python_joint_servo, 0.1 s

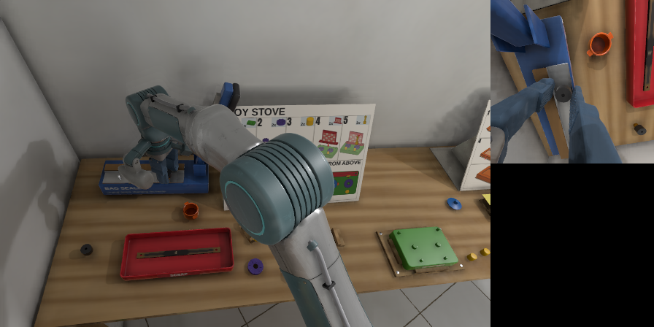R joints 1 41 75 0 64 -29, 683 -11 85, 0 1 -100, -46 89 1, 31. Torso joints 56. Base. Camera 219 172 752, 43 -46 -78, -65 -76 9
arm.servo_j([0.020, 0.711, 1.313, 0.008, 1.113, -0.501])
arm.gripper.move(0.031)
torso.move(0.056)
base.move(0.000, 0.000, 0.000)

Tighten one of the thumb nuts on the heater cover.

arm.servo_j([0.028, 0.699, 1.334, 0.004, 1.105, -1.012])
